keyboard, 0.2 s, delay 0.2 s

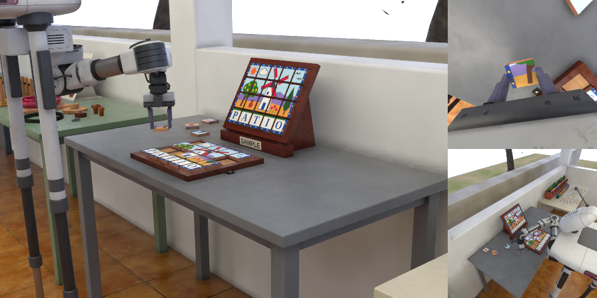R -246 443 2071, 1 100 1, 100 -1 -1, 55. Base. Camera 512, -1 25 97, 100 3 0

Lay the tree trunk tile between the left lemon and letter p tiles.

> d7 s28 e8 x5
